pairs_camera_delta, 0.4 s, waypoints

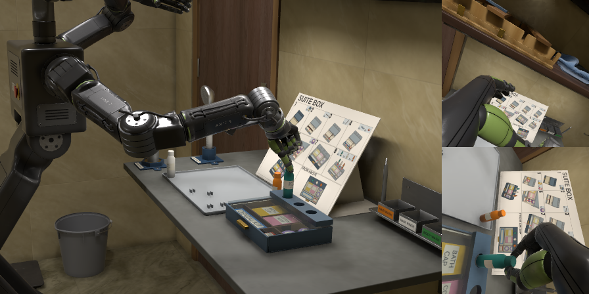R 179 49 1601, 42 88 20, 11 -27 96, 5, tips 15 32 124, 16 60 125, 7 45 62, -10 43 56, -22 41 51. L -138 -421 1791, 64 55 -53, -71 19 -67, 96, tips 15 12 123, 21 -106 124, 4 -106 125, -13 -107 122, -28 -104 102. Camera 598, 2 -97 -25

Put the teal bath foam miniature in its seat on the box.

R: position x=-1 y=+8 z=+2 rotation rx=+0.0 ry=+0.0 rz=-0.1 grip=-5 thumb thumb_x=+1 thumb_y=+13 thumb_z=-4 index index_x=+2 index_y=-11 index_z=-4 middle middle_x=+0 middle_y=+0 middle_z=+0 ring ring_x=+0 ring_y=+0 ring_z=+0 little little_x=+0 little_y=+0 little_z=+0 | L: position x=+0 y=+0 z=+0 rotation rx=+0.0 ry=+0.0 rz=-0.1
